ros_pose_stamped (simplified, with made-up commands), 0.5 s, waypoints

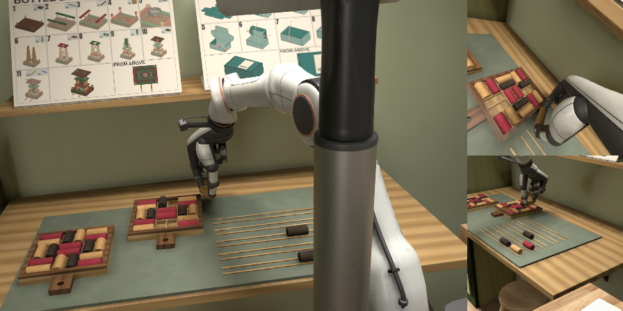R 738 131 95, -9 0 -100, 97 21 -9, 28, tips 21 34 177, 21 101 178, 9 64 89, -14 61 79, -31 60 72. Base. Camera -401 340 629, 90 -23 -36, -27 -96 -6
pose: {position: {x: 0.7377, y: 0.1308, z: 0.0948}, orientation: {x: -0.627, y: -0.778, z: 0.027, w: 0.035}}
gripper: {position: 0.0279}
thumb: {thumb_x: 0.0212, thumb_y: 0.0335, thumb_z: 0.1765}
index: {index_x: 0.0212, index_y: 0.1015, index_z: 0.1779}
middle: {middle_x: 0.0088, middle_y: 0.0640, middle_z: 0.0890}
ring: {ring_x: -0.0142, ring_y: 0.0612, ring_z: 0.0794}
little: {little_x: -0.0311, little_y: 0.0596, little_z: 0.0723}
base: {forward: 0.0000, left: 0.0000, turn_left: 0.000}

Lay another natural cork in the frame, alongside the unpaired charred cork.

pose: {position: {x: 0.7943, y: 0.2080, z: 0.0903}, orientation: {x: -0.745, y: -0.665, z: 0.029, w: 0.037}}
gripper: {position: 0.0126}
thumb: {thumb_x: 0.0220, thumb_y: 0.0445, thumb_z: 0.1745}
index: {index_x: 0.0223, index_y: 0.0909, index_z: 0.1760}
middle: {middle_x: 0.0089, middle_y: 0.0636, middle_z: 0.0891}
ring: {ring_x: -0.0144, ring_y: 0.0617, ring_z: 0.0790}
little: {little_x: -0.0301, little_y: 0.0588, little_z: 0.0726}
base: {forward: 0.0000, left: 0.0001, turn_left: 0.000}
